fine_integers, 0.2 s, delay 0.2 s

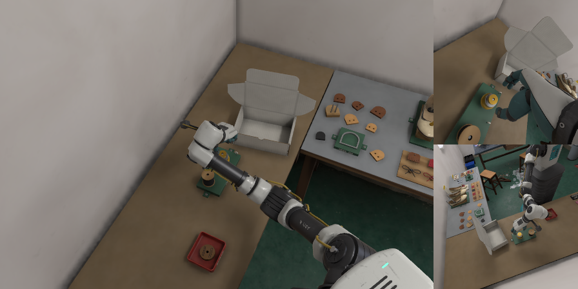R 465 -590 954, 0 0 -100, -16 -99 0, 55, tips 14 12 124, 24 82 125, 6 82 125, -10 40 66, -21 39 60. Base. Camera 204 145 2051, 21 -54 -82, -95 -30 -4
46487,-58961,95353,-31272,2588,17,5519,1447,1157,12389,2378,8172,12520,622,8179,12479,-1003,4011,6595,-2106,3931,5955,0,0,0

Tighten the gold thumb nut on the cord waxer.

46442,-59001,97667,-31365,357,-87,5526,1373,1126,12388,2381,8187,12515,617,8173,12484,-1010,3943,6545,-2112,3920,5928,6,2,3
